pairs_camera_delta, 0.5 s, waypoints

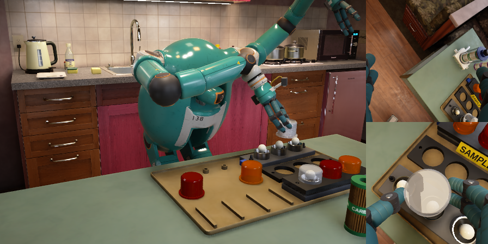R 332 5 1076, 56 83 -2, -40 25 -88, 51, tips 0 -34 145, 12 34 147, -12 34 147. L 657 -378 1298, 46 86 -19, -25 -8 -96, 126, tips 0 75 145, 12 -74 147, -12 -74 147. Base. Camera 418, 1 -96 -27

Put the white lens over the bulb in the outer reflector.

R: position x=+43 y=-4 z=+37 rotation rx=+0.4 ry=-6.1 rz=-2.0 grip=-15 thumb thumb_x=+0 thumb_y=+12 thumb_z=-3 index index_x=+0 index_y=-10 index_z=-2 middle middle_x=+0 middle_y=-9 middle_z=-2 | L: position x=+0 y=+0 z=+0 rotation rx=-0.1 ry=+0.0 rz=+0.0 | base forward=+0 left=+0 turn_left=+0.0
